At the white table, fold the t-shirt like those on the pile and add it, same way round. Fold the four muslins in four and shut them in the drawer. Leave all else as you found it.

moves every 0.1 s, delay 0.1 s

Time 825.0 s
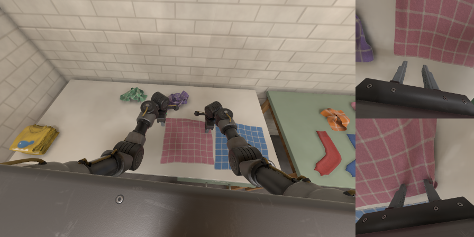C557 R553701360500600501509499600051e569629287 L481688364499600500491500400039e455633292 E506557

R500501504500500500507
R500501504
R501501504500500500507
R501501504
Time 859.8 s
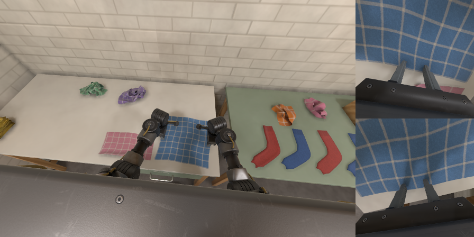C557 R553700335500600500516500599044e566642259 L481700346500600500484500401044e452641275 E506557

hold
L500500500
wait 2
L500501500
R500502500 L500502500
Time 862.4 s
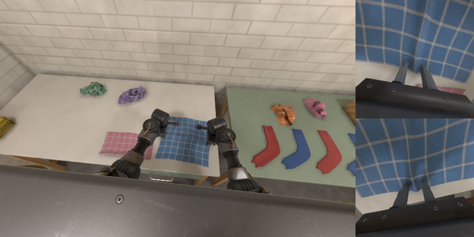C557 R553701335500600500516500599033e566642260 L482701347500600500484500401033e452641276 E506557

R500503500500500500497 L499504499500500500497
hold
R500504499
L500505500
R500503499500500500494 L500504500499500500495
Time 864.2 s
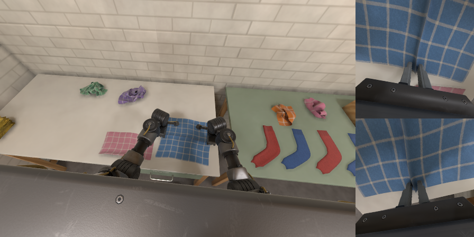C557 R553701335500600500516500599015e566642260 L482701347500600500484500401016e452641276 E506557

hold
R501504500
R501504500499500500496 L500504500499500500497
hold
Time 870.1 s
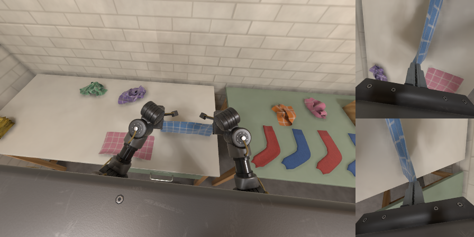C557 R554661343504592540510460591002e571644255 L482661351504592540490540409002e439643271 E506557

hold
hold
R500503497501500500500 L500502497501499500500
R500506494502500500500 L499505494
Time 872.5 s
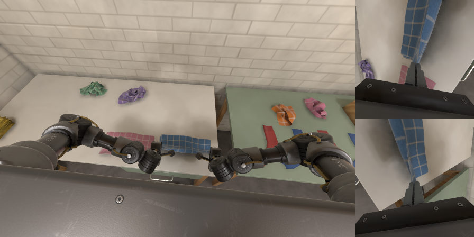C557 R551687310506582557509443582002e614607296 L479687318506582557492557418002e410610313 E506557

R499515484502500499500 L498515484503500500500
R499515484502500499500 L498514485503500500500
R499514486503500500500 L498513486503500500500
R500513488 L498513486502500500500
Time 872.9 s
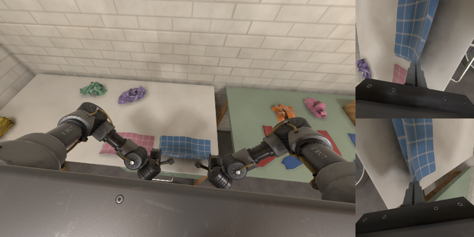C557 R550693305506581559508441580002e604606303 L478693313506580559492560420002e421608320 E506557

R499510490502500500500 L499510490502500500500
R500508492 L499508492
R500503496501500499500 L499504496
R500501498
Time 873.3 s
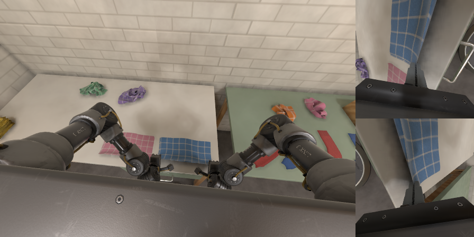C557 R550697300506579561508438578002e595607306 L478697308506579561492561422002e430609320 E506557

L500500500
hold
hold
R500500499 L500500498501501500500
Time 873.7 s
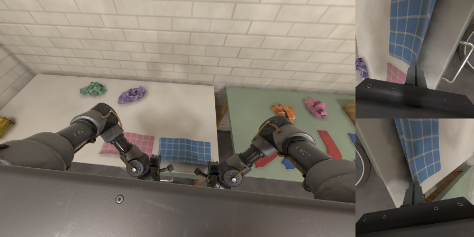C557 R550698300506579561508438578002e595608305 L477698308506579561492561421002e430609320 E506557

R500500497500500500512 L500500497501501500512
R500500496498500501500 L500499497499501500500
R500499497496500501500 L499499497496500501500
R499499497495500500500 L499499497495500501500
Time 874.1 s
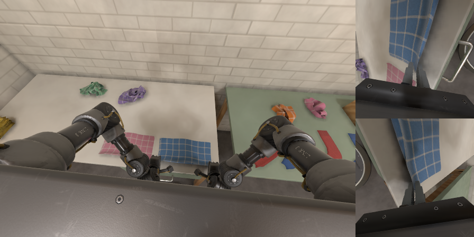C557 R550698299506580560509440579014e597608304 L477698307507579560491561421014e429609320 E506557

R499499497495500500500 L499500497495500500500
R499501494495500501500 L500501494495500500500
R499502491494500501500 L500502491494500501500
R498503488492500501500 L500503487491500501500
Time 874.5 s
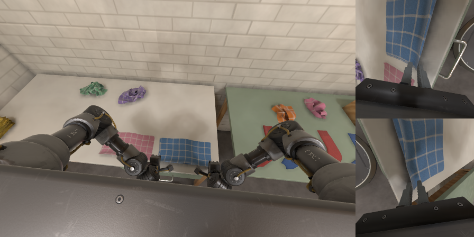C557 R550698297506584554509446584014e605611298 L477698305506584554491554417014e420613315 E506557

R497503485489500502500 L499502485489500501500
R497501485489500502500e531527442 L499501486489500501500
R498498488490500501500 L499498488491500501500
R499491492 L498491491494500500500
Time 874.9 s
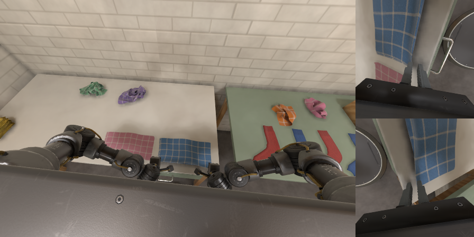C557 R549699291504591540510460591014e618623273 L477699299504591541490541409014e402625292 E506557

R501483495 L499484494
R500479499501502502500 L500481498500499499500
R501482500501505502504 L500482501501497499504
R502484502501508503500 L498484501501495498500
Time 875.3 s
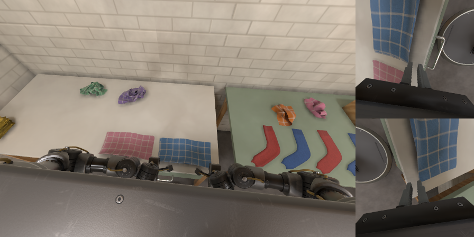C557 R549693289504593537511463592014e621627261 L476693297504593537490538408014e398628283 E506557

R503485502502510504504 L496485503501493497507
R505485504502512505500 L494486505501492496500
R506486507502512505503 L493487507501492496503
R508488508502512505500 L491488510501492497500
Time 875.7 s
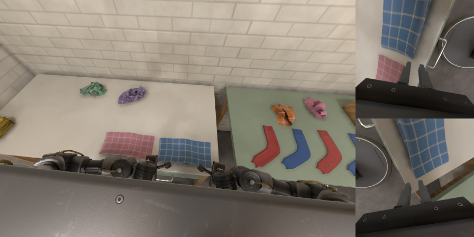C557 R551686290504592538528462588023e623629250 L474686298504592539502539408024e394627280 E506557

R510488509502511505503 L490488511501493497500
R511488511502511505500 L488489513501493497500
R512490512502511504500 L487490515502492496505
R512491514502511504500 L487491516501493496500
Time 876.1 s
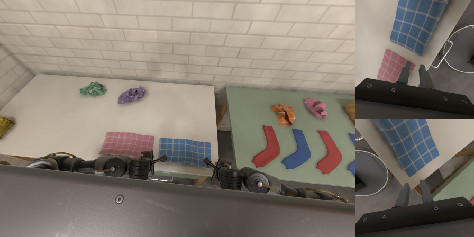C557 R555682294504592540544463581026e625628243 L470681303504591540513540409029e389625275 E506557

R512492515502510504504 L486492519501493497500
R511494513502508503500 L488495514501495498500
R509495511502506502500 L491495512501496498500
R506498507 L495498508
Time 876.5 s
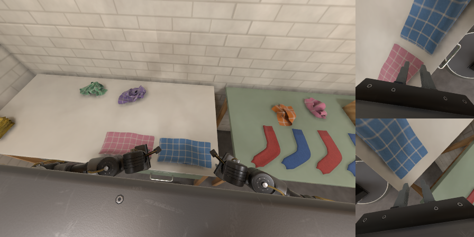C557 R560679299504591542556463574030e624629238 L465679310505591542523540411029e387626267 E506557

R503499503500501501500 L498499504
hold
hold
hold
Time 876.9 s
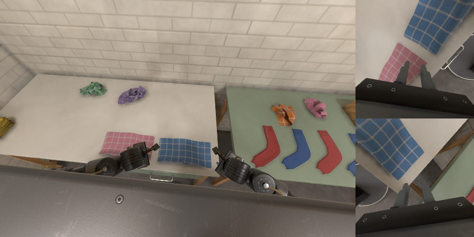C557 R561679300504591542558464573030e623630234 L464678311505591542525540412029e387627264 E506557

hold
hold
B495500501
B484500501
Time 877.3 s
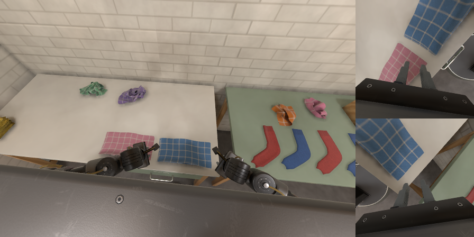C557 R561678301504591542558464573030e623630234 L464678311505591542525540412029e387627264 E506557

B472500500
B461500500
B451500500
B443500500
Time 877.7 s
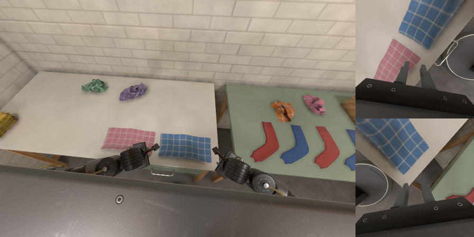C557 R561679300504591542558464573030e623630231 L464678311505591542525540412029e387627261 E506557

B438500500
B436500500
B435500500
B437500500
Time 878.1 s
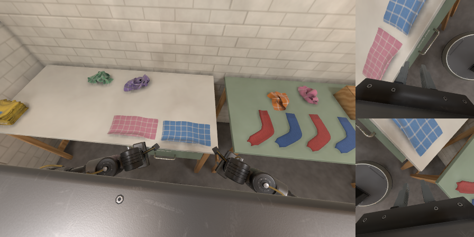C557 R561678301504591542558464573030e623630231 L464678311505591542525540412029e387627261 E506557

B442500500
B448500500
B456500500
B467500500
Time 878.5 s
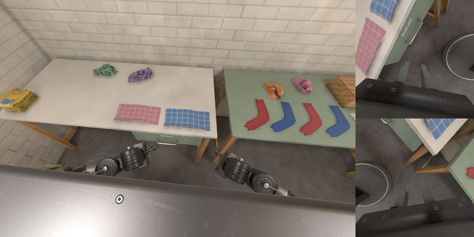C557 R561678301504591542558464573030e623630234 L464678312505590543525540412029e387627264 E506557

B479500500
B491500500
hold
hold
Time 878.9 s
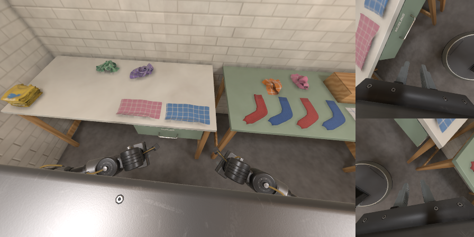C557 R561678301504591542558463573030e624630236 L464678312505590543525540412029e387627266 E506557

hold
hold
hold
hold
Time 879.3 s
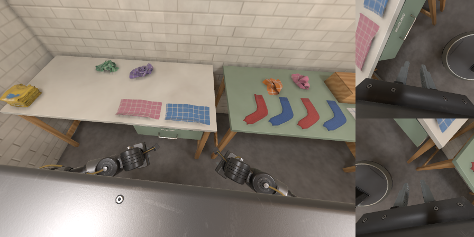C557 R561678301504591542558464573030e623630235 L464678311505591542525540412029e387627265 E506557

hold
hold
hold
hold
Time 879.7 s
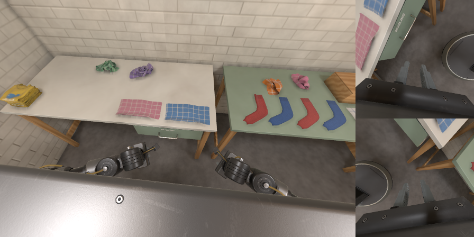C557 R561678301504591542558464573030e623630235 L464678311505591542525540412029e387627264 E506557

L502506503502502501500
L505513508503504502503
L507518514504505502500
L508522514504506502500
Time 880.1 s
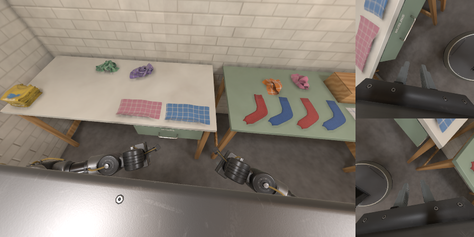C557 R561678301504591542558464573030e623630235 L465682313504589545521543412030e387622279 E506557

L507524516505506503500
L508528517506507504500
L509530520506509505500
L509531523507510505500
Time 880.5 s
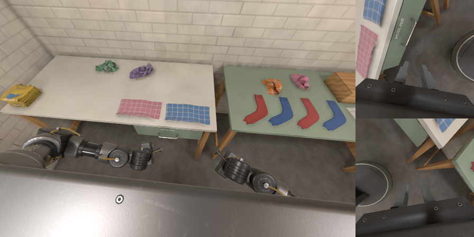C557 R561678301504591542558464573030e623630235 L469692321505585552510551415032e398612305 E506557

L509531523506509504503
L509529526505506503500
L509529527504504503500
L510528528504503502500
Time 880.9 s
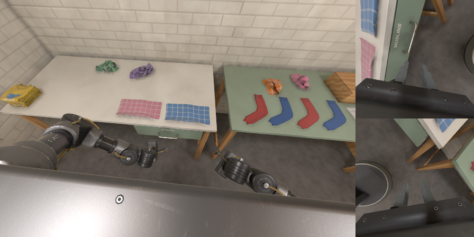C557 R561678301504591542558464573030e623630235 L472703330506581558499558419035e407613310 E506557

L511526528504503502500
L510524527503503502500
L509521525503502501500
L506515520502502501500
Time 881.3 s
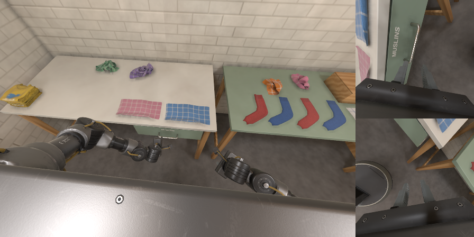C557 R561678301504591542558464573030e623630235 L476716344506578562493563422035e419619309 E506557

L505510513502501501500
L502505506
hold
hold
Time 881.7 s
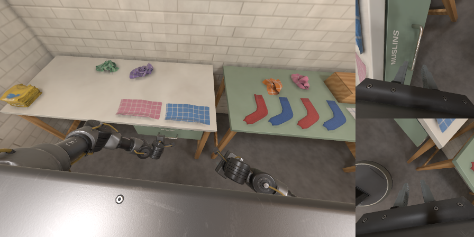C557 R561678301504591542558464573030e623630235 L478720348506576564492564424035e423621308 E506557

hold
L500500501500500500497
L500501502
L501503503
L502504503500500499497
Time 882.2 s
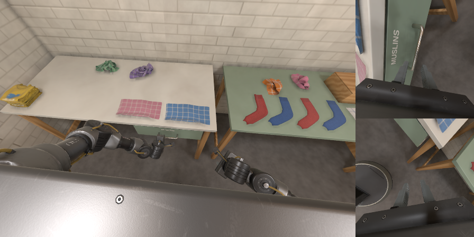C557 R561678301504591542558464573030e623630235 L478720349506576564492564424032e423621308 E506557

L502504503
L501504503
L501504503
L502504503
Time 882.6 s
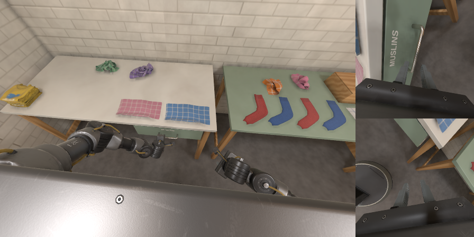C557 R561678301504591542558464573030e623630235 L479722350507576564492565424031e424621308 E506557

L501504504499501500497
L501505504
L501504504500500500500
L502504503
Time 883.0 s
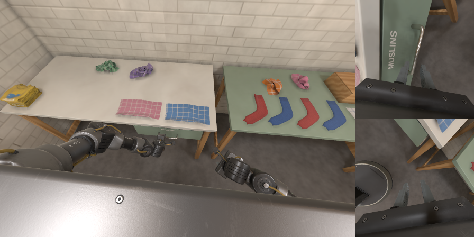C557 R561678301504591542558464573030e623630235 L479724352508577563492564424028e426622307 E506557

L501504504
L501505504
L501505503
L501504503
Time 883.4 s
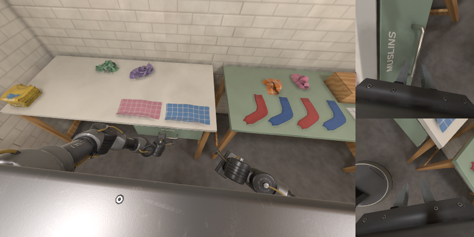C557 R561678301504591542558464573030e623630235 L480726354507577564492564424028e428623306 E506557

L501504504
L501504504
L501505503
L500504503
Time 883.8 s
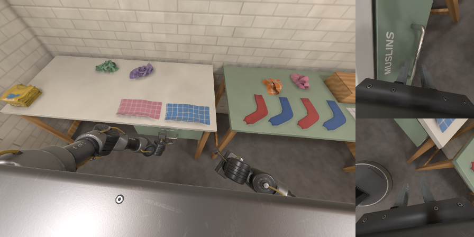C557 R561678301504591542558464573030e623630235 L480728355507577564492564424028e430624306 E506557

L500504504
L501504504
L501505504
L501505503
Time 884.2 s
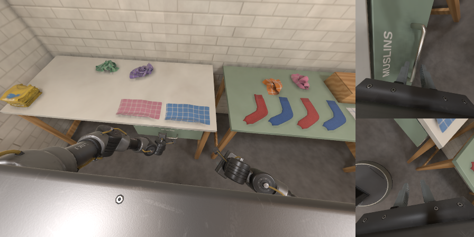C557 R561678301504591542558464573030e623630235 L481730357507577564492564424028e433625305 E506557

L500504504
L499504504
L500504504
hold
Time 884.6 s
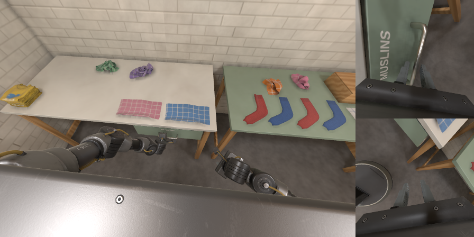C557 R561678301504591542558464573030e623630235 L480731358507577564492564424028e435626304 E506557

hold
hold
L500500500500500500472
hold
hold
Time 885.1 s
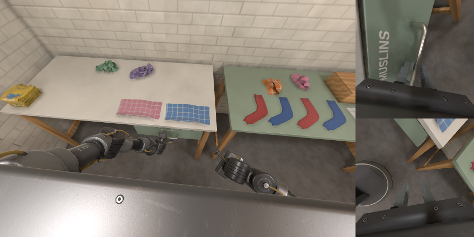C557 R561678301504591542558464573030e623630235 L481732359507577564492564424027e436627303 E506557

hold
hold
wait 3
L499500498
L499500495
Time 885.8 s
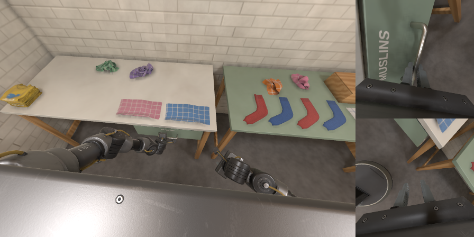C557 R561678301504591542558464573030e623630235 L481732359507577564492564424012e436627303 E506557

L499500491
L498500485
L497500479
L497500477
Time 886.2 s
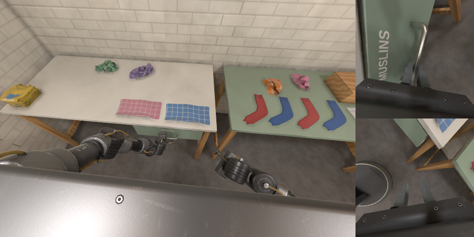C557 R561679300504591542558464573030e623630234 L480732356507577564493564424012e435627302 E506557

L497500477
L497500477
L497500476
L496500477
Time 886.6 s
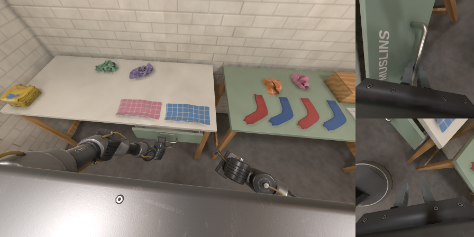C557 R561678300504591542558464573030e623630234 L480732348507576564493565424012e430628300 E506557

L496500477
L496500477
L496500476
L496500477
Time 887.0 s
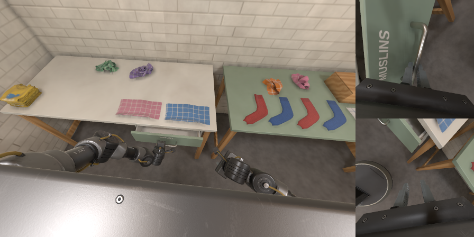C557 R561679300504591542558464573030e623630234 L479732342507576564493565424012e428628299 E506557

L496500476
L495500476
L495500476
L495500477
